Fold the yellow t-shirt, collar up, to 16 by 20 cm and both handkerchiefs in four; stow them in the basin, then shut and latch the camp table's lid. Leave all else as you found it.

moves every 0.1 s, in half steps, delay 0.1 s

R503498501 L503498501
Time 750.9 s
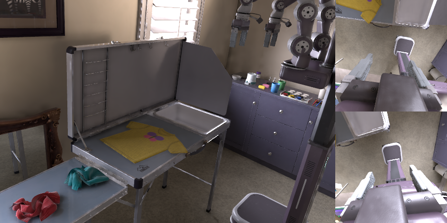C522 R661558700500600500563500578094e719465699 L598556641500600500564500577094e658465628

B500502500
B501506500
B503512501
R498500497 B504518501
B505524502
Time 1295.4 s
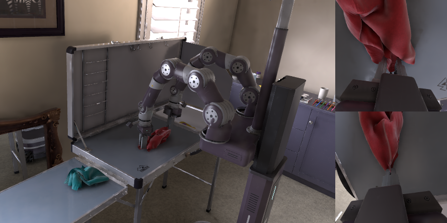C522 R523684645492599489418500558002e565571637 L490697605500600500536500407024e516579580

hold
L502504499500500500490
L502504499500500500490
L502502499500500500503
hold
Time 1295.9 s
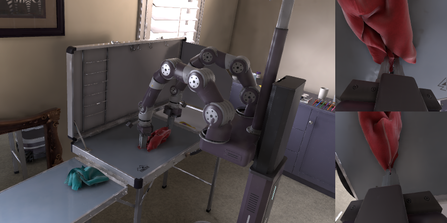C522 R523684645492599489418500558002e565571637 L490697605499600500536500407017e516579580

L503504498499500498492
hold
L503504498500500500500
hold
L503502498500500500495
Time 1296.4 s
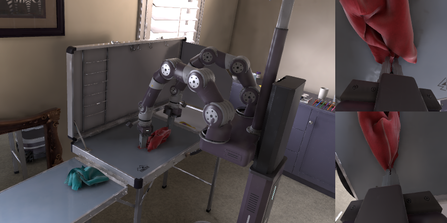C522 R523684645492599489418500558002e565571637 L490697605500600500536500407010e516579580

L503502498500500500495
L502504499
hold
hold
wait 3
L502502499
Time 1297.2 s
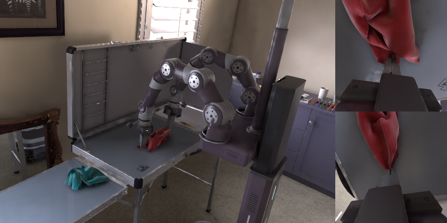C522 R523684645492599489418500558002e565571637 L490697605500600500536500407003e516579580

hold
hold
L502504499
hold
hold
hold
L502502499
hold
L502504499
hold
hold
hold
L502502499
hold
L502504499
hold
hold
hold
L502502499
hold
L502504499
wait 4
L502502499
hold
hold
L502504499
hold
hold
hold
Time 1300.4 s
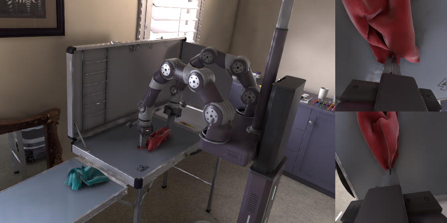C522 R523684645492599489418500558002e565571637 L490697605500600500536500407003e516579580

hold
L502502499
hold
L502504499
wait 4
L502502499
hold
hold
R502492499503500498500 L504484495500496500500
R500484500507500495500 L504464492500492500500
R502474499508500494500 L506444491500490500500
R502466499510500493500 L508428487499486498500
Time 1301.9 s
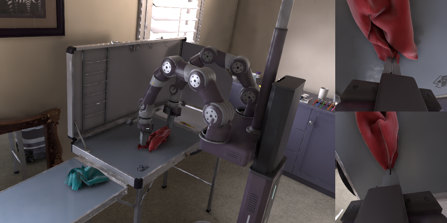C522 R523681645494600493418500558002e565568635 L491690604500600500540500408003e518573578

R503460501512500492500 L510422486499484498500
R503456501510500490500 L511424485500486500500
R504450499507500495500 L511424485501490502500
R509446496504500502500 L512424482501496502500
R515434494503500505500 L515424480502498503500
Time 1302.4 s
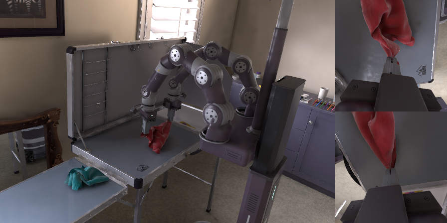C522 R524668645498600500419498558002e570560630 L493670600499600501549502413003e526557570

R523426491503500505500 L520424479503500505500
R530424487501500504500 L521426478503500505500
R531422486501498504500 L521428478502500503500
R530424484502498506500 L524428479505500504500
R529426482502500506500 L525428480506500505500
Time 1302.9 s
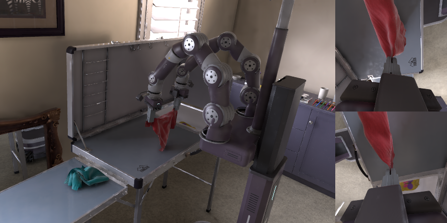C522 R531648641492600503418492557002e586546624 L498650594494600506550508414003e539544558

R530428480501500509500 L530428480505500507500
R530432480502500511500 L531432478505500507500
R526444482501500509500 L526444482505500507500
R519458485502500506500 L520458486503500505500
R509478492 L511478495502500503500
